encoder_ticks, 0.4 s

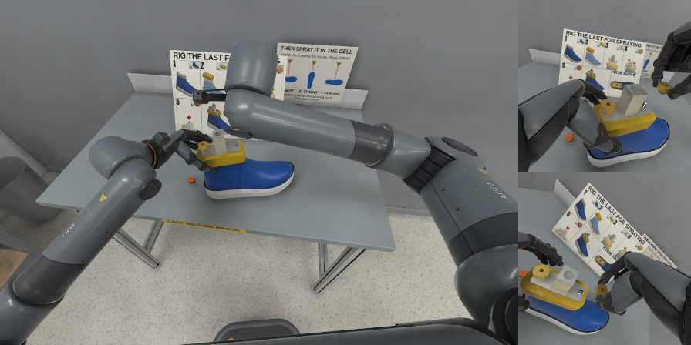R joints 62 37 -54 116 39 -100 77, 558 -5 238, 0 -1 -100, 100 -3 0, 9, tips 16 27 123, 25 61 125, 6 45 64, -14 43 56. L joints 8 43 -21 130 37 -57 71, 543 107 167, 10 -70 -71, -99 -14 0, 84, tips 17 4 123, 28 -97 124, 6 -97 125, -17 -97 121. Torso joints 725. Base. Head -4 51. Camera 126 -6 594, 63 -4 -78, -7 -100 0
2752,2472,1433,3373,2491,906,2922,9,16,27,123,25,61,125,6,45,64,-14,43,56,2136,2540,1810,3525,2468,1401,2850,84,17,4,123,28,-97,124,6,-97,125,-17,-97,121,725,0,0,2048,2002,2629

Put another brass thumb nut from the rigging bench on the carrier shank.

2761,2427,1401,3348,2467,904,2948,0,23,48,117,23,41,117,6,45,63,-13,42,56,2137,2539,1809,3525,2465,1400,2852,84,17,4,123,28,-97,124,6,-97,125,-18,-97,121,725,0,0,2048,2003,2628
